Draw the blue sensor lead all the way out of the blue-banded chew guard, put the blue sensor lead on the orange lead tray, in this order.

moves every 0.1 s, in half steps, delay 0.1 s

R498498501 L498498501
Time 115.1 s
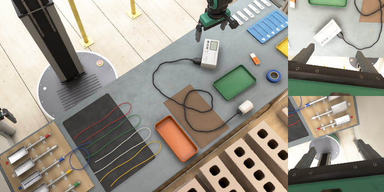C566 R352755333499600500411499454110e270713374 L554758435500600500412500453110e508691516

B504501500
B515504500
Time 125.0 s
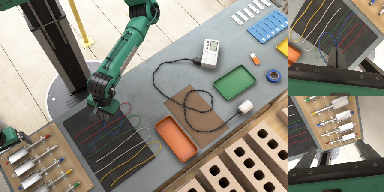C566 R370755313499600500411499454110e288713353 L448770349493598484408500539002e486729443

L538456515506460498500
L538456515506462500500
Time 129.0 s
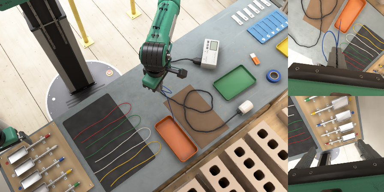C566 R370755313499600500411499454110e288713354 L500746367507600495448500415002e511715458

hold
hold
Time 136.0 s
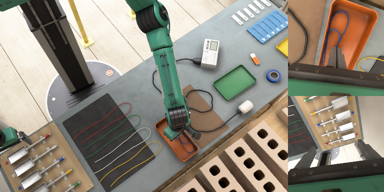C566 R370755313499600500411499454110e288713353 L519813342506600494426500433002e494719427

L484494491500500500524
L480490488
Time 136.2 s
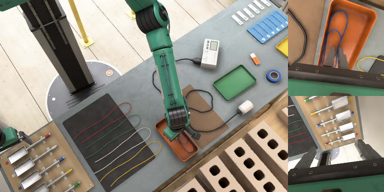C566 R370755313499600500411499454110e288713353 L518812341506600494426500433021e493719427

L480484488
L487468494
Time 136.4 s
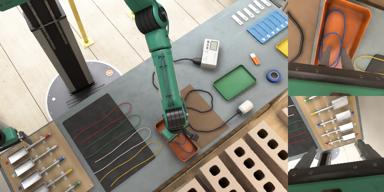C566 R370755313499600500411499454110e288713353 L516811340506600494426500433026e493719426

L496452500500500500508
L500438504
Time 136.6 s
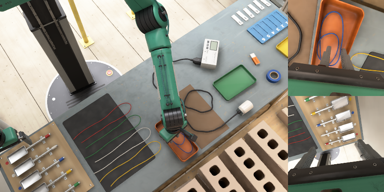C566 R370755313499600500411499454110e288713353 L515808339506600494426500433034e493719427

L497430510500500500523e532490526
L493418516
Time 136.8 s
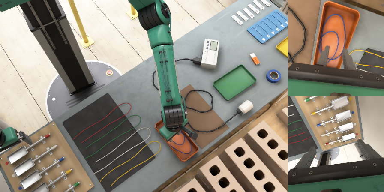C566 R370755313499600500411499454110e288713353 L515801339506600494426500433045e496718430

L493410520500500500518
L493416520
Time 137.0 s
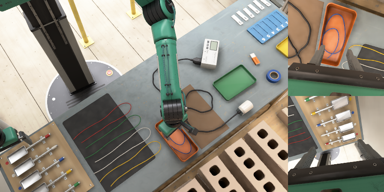C566 R370755313499600500411499454110e288713354 L514792341506600493426500433068e500717434

L495428519501500502507
L495448515
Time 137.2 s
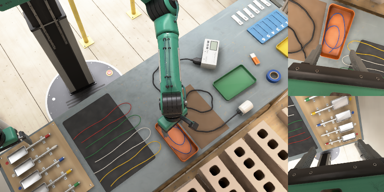C566 R370755313499600500411499454110e288713354 L514783343506600493426500433080e503717438

L496466510
L498484505
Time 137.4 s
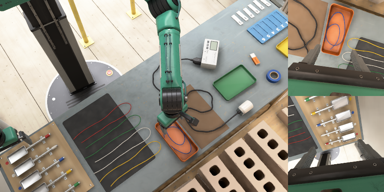C566 R370755313499600500411499454110e288713353 L513778344506600493426500433080e505716440

hold
hold
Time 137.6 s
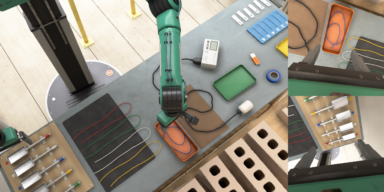C566 R370755313499600500411499454110e288713353 L513777344506600494426500433080e505716441

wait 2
L498498501
hold
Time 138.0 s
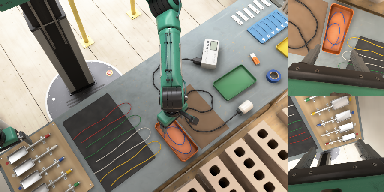C566 R370755313499600500411499454110e288713353 L513777344506600494426500433080e505716440

hold
L499498503
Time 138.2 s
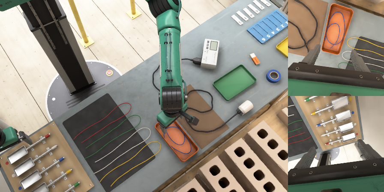C566 R370755313499600500411499454110e288713353 L513777344506600494426500433080e505716440

hold
hold
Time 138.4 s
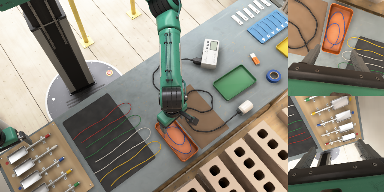C566 R370755313499600500411499454110e288713353 L513777344506600494426500433080e505716440

hold
hold
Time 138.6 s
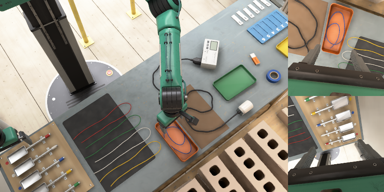C566 R370755313499600500411499454110e288713353 L513777344506600494426500433080e505716440

hold
hold
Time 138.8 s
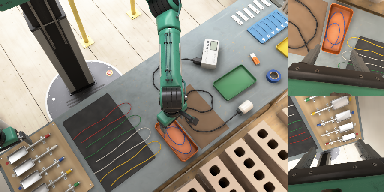C566 R370755313499600500411499454110e288713353 L513777344506600494426500433080e505716440

done
